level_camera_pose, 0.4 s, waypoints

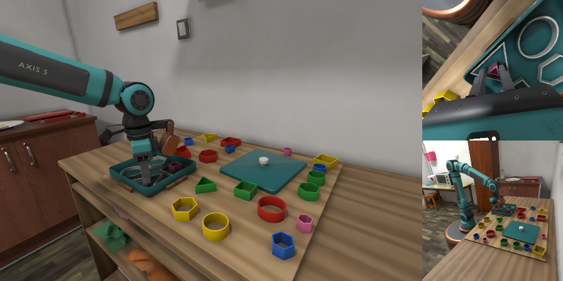R -202 292 527, -1 100 0, -36 0 93, 29. Base. Camera 340, -2 34 94, 100 5 0
R449573382499600500464500593029 B500500500

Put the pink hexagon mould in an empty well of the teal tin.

R455566379499600500463500593040
